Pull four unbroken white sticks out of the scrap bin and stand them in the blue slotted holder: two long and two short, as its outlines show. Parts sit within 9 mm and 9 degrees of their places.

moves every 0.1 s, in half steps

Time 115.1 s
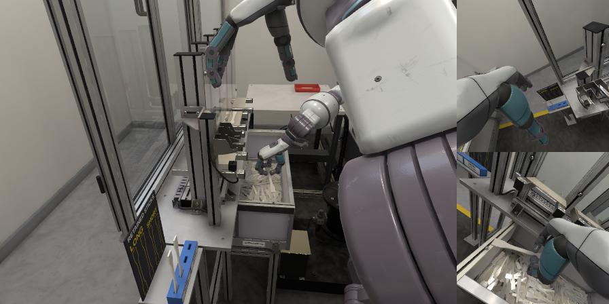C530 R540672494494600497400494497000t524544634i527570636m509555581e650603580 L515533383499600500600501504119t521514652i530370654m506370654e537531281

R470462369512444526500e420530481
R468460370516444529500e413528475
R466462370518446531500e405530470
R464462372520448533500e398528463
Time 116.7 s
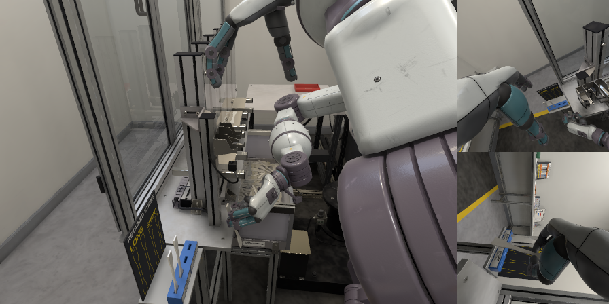C530 R495640396410543511480483404000t524544634i527570636m509555581e566612529 L515534382499600500600501504119t521514652i530370654m506370654e537531281

R392492438520494529500e446484426
R389500458515496522500e458486438
R398508479508498513500e474490458
R416514494503500507500e484496471
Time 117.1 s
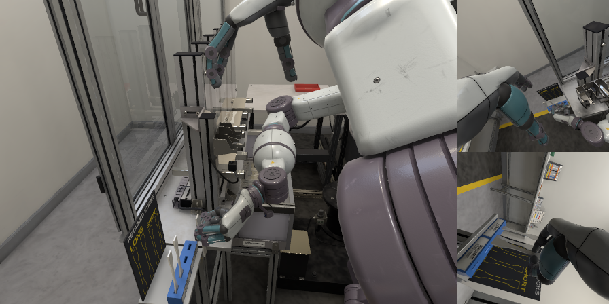C530 R474639386404527513485492402000t524544634i527570636m509555581e556609516 L514534382499600500600501504119t521514652i530370654m506370654e537532281

R439512503
R458512508500500500500
R475508509
R485506506
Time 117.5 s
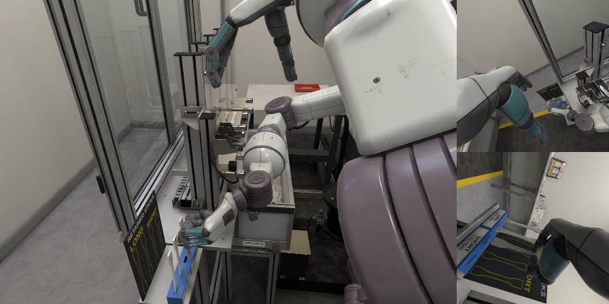C530 R464641387404525513485492401000t524544634i527570636m509555581e555609514 L515534383499600500600501504119t521514652i530370654m506370654e537532281

hold
hold
hold
R498502500500500502500
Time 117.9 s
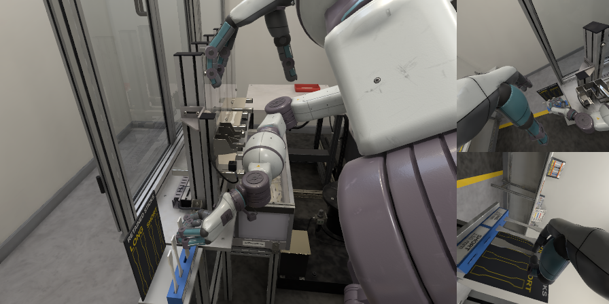C530 R463641387404525513485492402000t524544634i527570636m509555581e555609514 L515534382499600500600501504119t521514652i530370654m506370654e537532281

R496504499
R496508499499498504500
R496510501499498506500
R496514501499498508500t502503498m500500499
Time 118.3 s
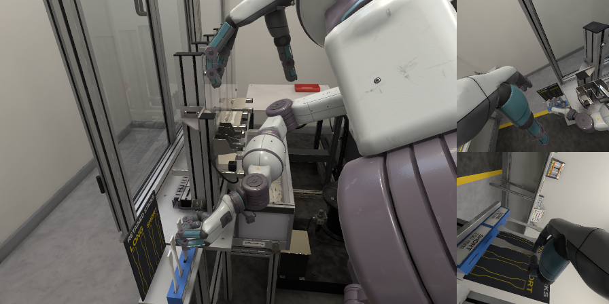C530 R462643387403523512486491401000t524544634i527570636m509555581e556612513 L515534382499600500600501504119t521514652i530370654m506370654e537532281

R496514501
R498514502501498504500
R500512502
R500514500e502504498
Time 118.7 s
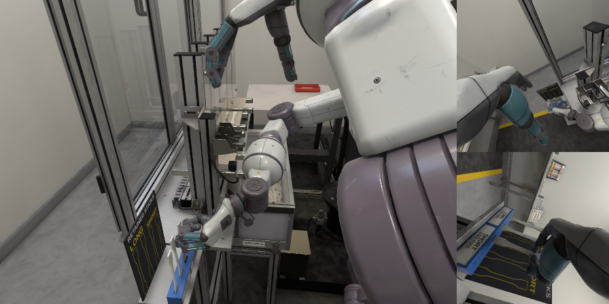C530 R462645387403520511487491401000t525544633i527570636m509555581e558615513 L515534382499600500600501504119t521514652i530370654m506370654e537532281

R500514500e503506496
R500518500e505510497
R500522500t500501500m500500502e507516497
R500522500m500500503e507514497
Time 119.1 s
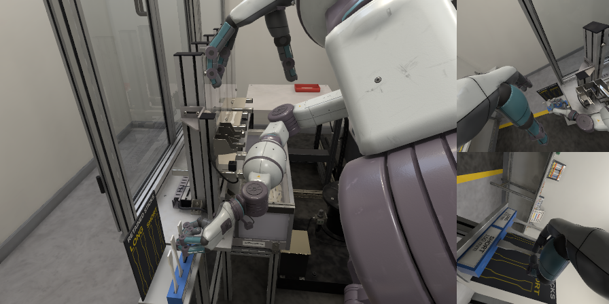C530 R462649387403520511487491401000t525544633i527569636m509555582e559617513 L515534382499600500600501504119t521514652i530370654m506370654e537532281

R500518500m500500503e505514497
R500514500m500500502e505510497
R500510500e502508498
Re500502498
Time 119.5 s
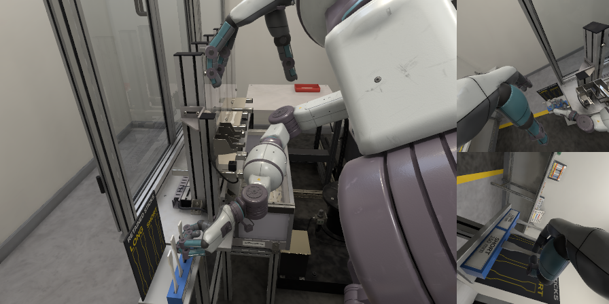C530 R462651387403520511487491401000t525543633i527569635m509555584e559619512 L515533382499600500600501504119t521514652i530370654m506370654e537531281

hold
hold
hold
hold
R500498500
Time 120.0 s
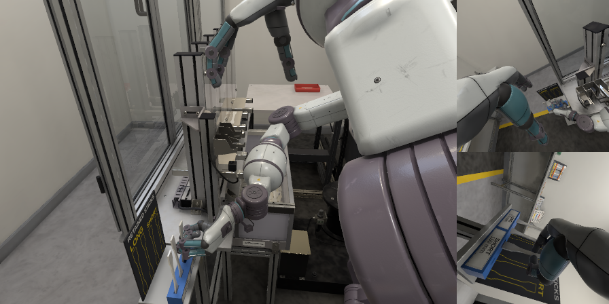C530 R462651387403520511487491401000t525543633i527569635m509555584e559619512 L515534382499600500600501504119t521514652i530370654m506370654e537532281

R500496500
R502494500500498500500
R502496500498496498500
R502498500498494498500
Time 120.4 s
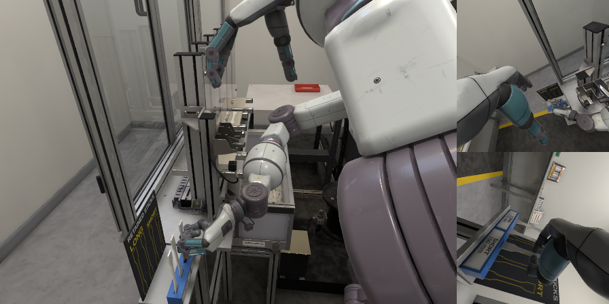C530 R462650387403521510488491401000t525543633i527569635m509555584e559619513 L515534382499600500600501504119t521514652i530370654m506370654e537532281

R502498500
hold
hold
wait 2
R500502502
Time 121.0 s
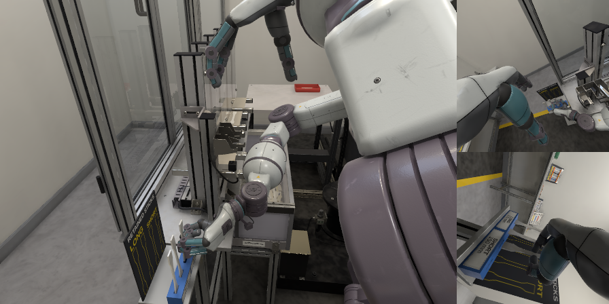C530 R463650387403521508490491401000t525543633i527569635m509555584e559618514 L515534382499600500600501504119t521514652i530370654m506370654e537532281

R502504502
R502508500
R502510500498500500500
R500514500
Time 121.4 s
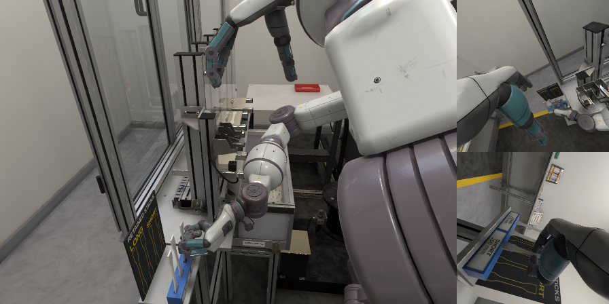C530 R463652387403521508490490401000t525543633i527569635m509555584e560619514 L515534382499600500600501504119t521514652i530370654m506370654e537532281

R500518500
R500520500e503508494
R500522500e505508497
R500518500e505510497
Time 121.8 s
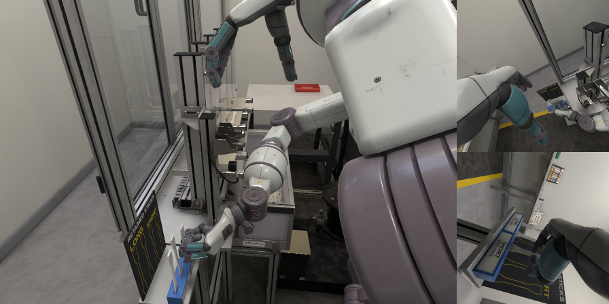C530 R463656387403521508490490401000t525543633i527569635m509555584e561622513 L515534382499600500600501504119t521514652i530370654m506370654e537531281

R502516498
R500508500
R500504500
hold
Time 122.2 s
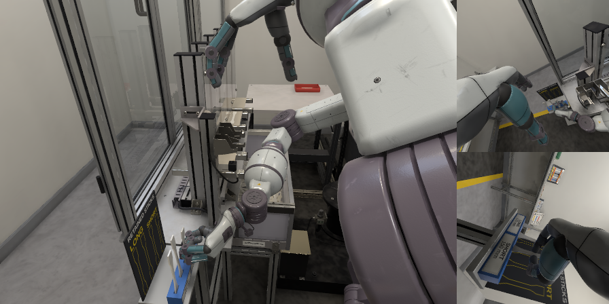C530 R463657387403521508490490401000t525543633i527569635m509555584e562623513 L515534382499600500600501504119t521514652i530370654m506370654e537532281

hold
hold
Rt500501500i500499500
Rt500500499i500499500
Rt500499500i500501500
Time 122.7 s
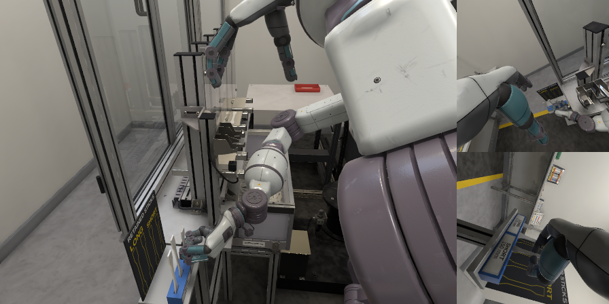C530 R463657387403521508490490401000t525542633i527569636m509555584e562624513 L515534382499600500600501504119t521514652i530370654m506370654e537532281

hold
Rt500499500i500502500
Rt500498500
Rt500495500i499506500
Rt500493500i499509500m500499504
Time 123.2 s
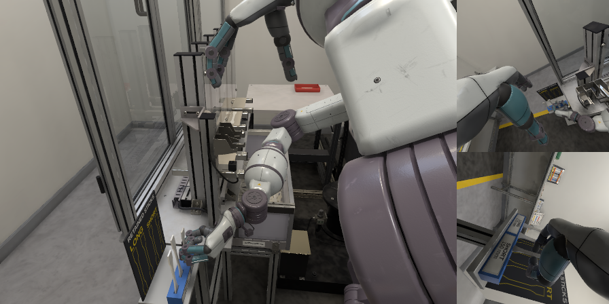C530 R463657387403521508490490401005t525539633i527574636m509555584e562623513 L515534382499600500600501504119t521514652i530370654m506370654e537532281

Rt500496500m500499506
Rm500500507
hold
Rm500500503
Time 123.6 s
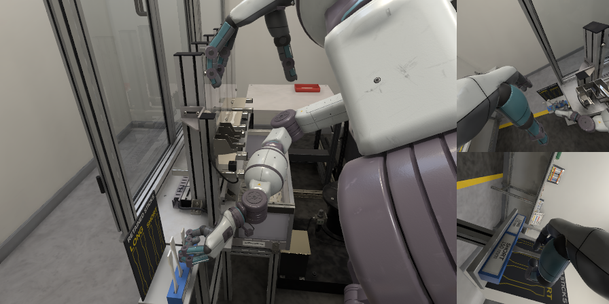C530 R463657387403521508490490401010t525536633i526580636m509554592e562623513 L515534382499600500600501504119t521514652i530370654m506370654e537532281

hold
Rm500500501
Rt500501500
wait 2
R512498500
R530494502500500498500
R559490510499504494500
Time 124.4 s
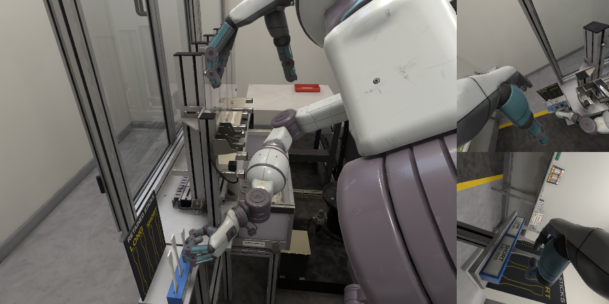C530 R467657388403522508490490401010t525537633i526580636m509554593e563624514 L514534382499600500600501504119t521514652i530370654m506370654e537532281

R581486524497510490500e517496535
R598490546495518481500e524494548
R601492571496524473500e528490557
R596500592497528463500e531486565
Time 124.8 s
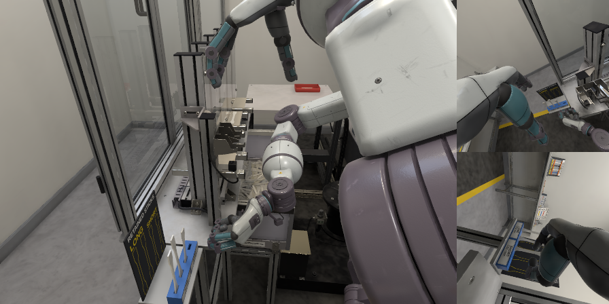C530 R486656399409536518476489403010t525537633i526580636m509554593e567622523 L515534382499600500600501504119t521514652i530370654m506370654e537532281

R584506607500528460500e533478569
R574512616502528458500e534468574
R568516621504524456500e536458576
R565518622508520457500e537448578
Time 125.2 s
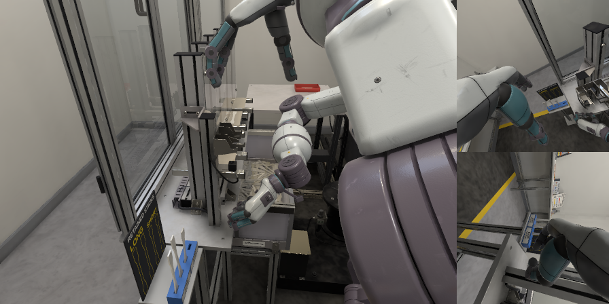C530 R502659422427560532459499409010t525537633i526580636m509554593e575616538 L515534382499600500600501504119t521514652i530370654m506370654e537532281

R563520624510516455500e539442580
R561520626510512457500e545434581
R559522626508508457500e555430583
R557524627508504457500e563426582
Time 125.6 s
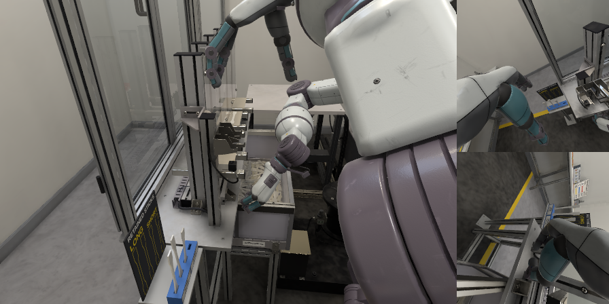C530 R516664447448575541456517412010t525537633i526580636m509554593e585604555 L514534382499600500600501504119t521514652i530370654m506370654e537532281

R554526629508502457500e570426579
R552532631506498458500e576430573
R550536630501496462500e585434569
R546542630497496463500
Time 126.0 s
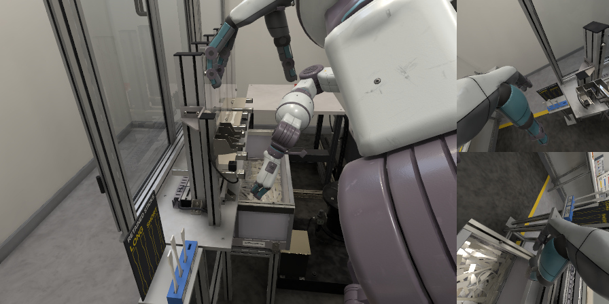C530 R526670470466584542463530412010t525537633i526580636m509554593e601591570 L515534382499600500600501504119t521514652i530370654m506370654e537532281

R542546631493496465500
R536552630490496468500
R530556628490494474500e580470536
R525560621489492478500
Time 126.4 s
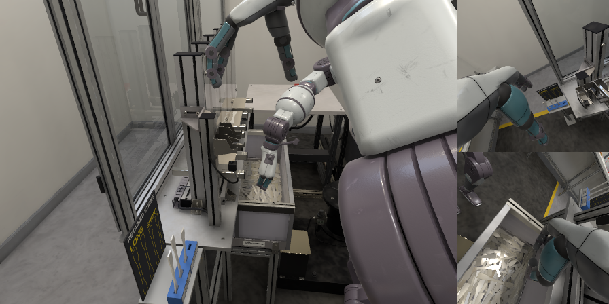C530 R536682498483592535475531408010t525537633i526580636m509554593e619583579 L515534383499600500600501504119t521514652i530370654m506370654e537532281

R522562616488492482500
R516562611488492488500
R513562605487490492500
R510560600489488494500e536514505
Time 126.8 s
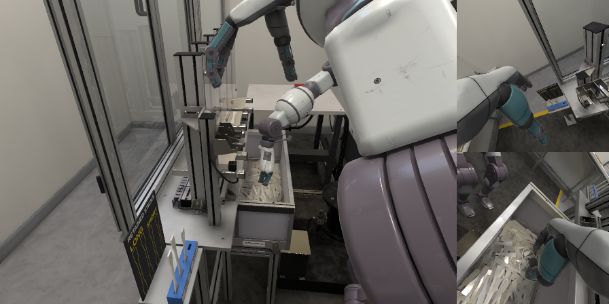C530 R540695519489596526484524404010t525537633i526580636m509554593e631584582 L515534383499600500600501504119t521514652i530370654m506370654e537532281

R508558598490486497500e528516502
R507556596492486501500e522524499
R505558594492486503500e522530499
R503558593491484505500e517532496
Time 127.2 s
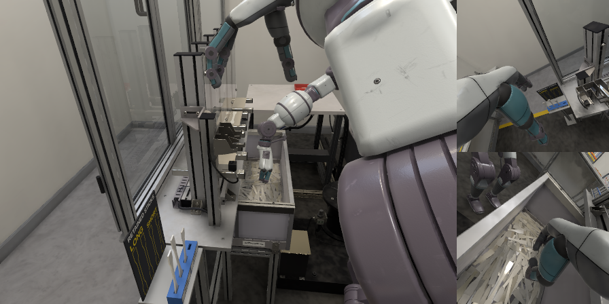C530 R541706538486598518493517402010t525537633i526580636m509554593e636588582 L515534382499600500600501504119t521514652i530370654m506370654e537532281

R501556593491482505500e509536493
R499554595491482507500e501538490
R497556594489482507500e494544487
R495550592489484507500e486544486
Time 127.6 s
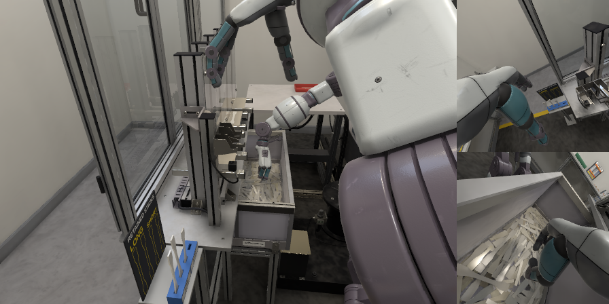C530 R540717557481598507505508400010t525537633i526580636m509554593e637596580 L515534382499600500600501504119t521514652i530370654m506370654e537531281

R496546586489484507500e478542483
R494536572491488507500
R494528558493492505500
R496522540496494501500
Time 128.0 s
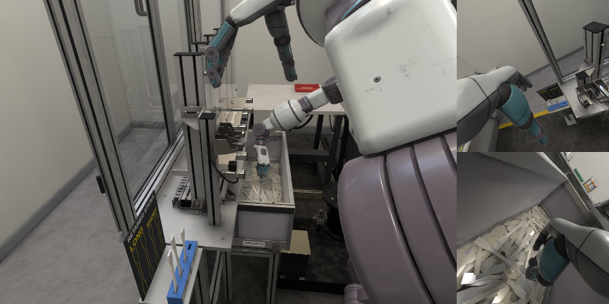C530 R539724570477597498513501401010t525537633i526580636m509554593e632605577 L515534383499600500600501504119t521514652i530370654m506370654e537531281

R498514528498496502500
R497508518498498502500
R501504510
R499502504
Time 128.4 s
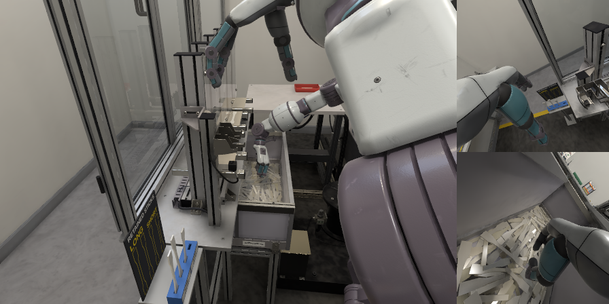C530 R539726573476597496514500401010t525537633i526580636m509554593e630607575 L515534383499600500600501504119t521514652i530370654m506370654e537531281

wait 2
R500500500
hold
R500502500
R502506500
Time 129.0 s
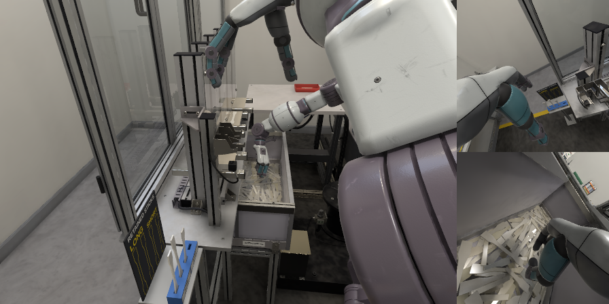C530 R539726573476597496514500401010t525537633i526580636m509554593e630607575 L515534382499600500600501504119t521514652i530370654m506370654e537531281

R502514500500500498500
R504522501501502496500
R506530499501502494500
R510536499501502494500e483514490
